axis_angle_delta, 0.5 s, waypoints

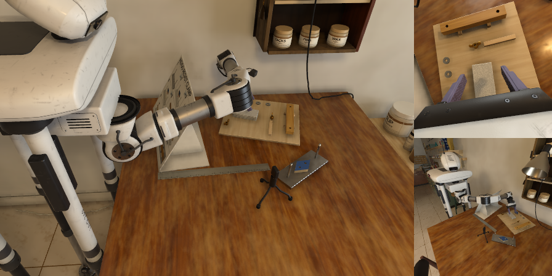R 698 437 885, 50 -15 -85, -28 -96 1, 78. Base. Camera 444 -659 1616, 4 76 -65, 100 -5 0

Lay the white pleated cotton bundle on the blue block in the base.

position: -0.3 0.6 -2.0; rotation: 0.03 -0.05 -1.00 3.5
base: 0.0 0.0 0.0
